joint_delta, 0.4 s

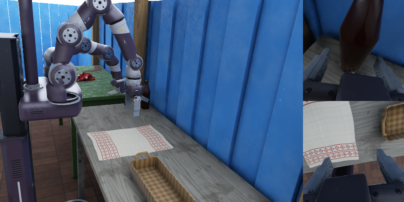R joints 5 12 17 124 0 27 -5, 355 -213 243, 0 0 -100, 0 -100 0, 94. L joints 18 65 31 64 -1 -41 0, 653 378 82, 84 26 -47, 30 -96 0, 94. Torso joints 772. Base. Camera -14 -1205 653, 40 86 -32, 91 -40 7

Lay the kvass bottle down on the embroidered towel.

R500500500500500500500500 L501590442403497563502500 B500500500
